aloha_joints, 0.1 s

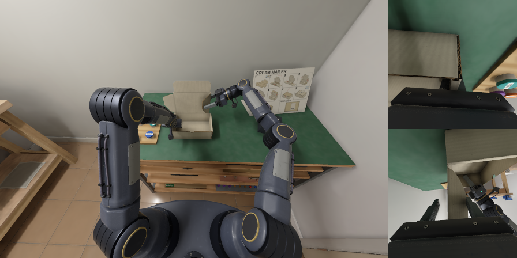R joints 19 76 74 38 -31 79 -75, 675 -51 162, 2 87 -50, -100 2 0, 65. L joints -24 46 -23 97 -32 13 36, 603 144 27, 51 0 -86, 0 100 0, 9. Torso joints 465. Base. Camera 51 2 655, 65 2 -76, 3 -100 0
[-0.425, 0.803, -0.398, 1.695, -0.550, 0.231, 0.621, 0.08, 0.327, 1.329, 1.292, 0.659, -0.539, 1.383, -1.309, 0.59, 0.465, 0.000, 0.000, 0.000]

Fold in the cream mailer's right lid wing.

[-0.441, 0.812, -0.418, 1.702, -0.556, 0.206, 0.632, 0.00, 0.326, 1.329, 1.291, 0.658, -0.539, 1.381, -1.307, 0.59, 0.465, 0.000, 0.000, 0.000]
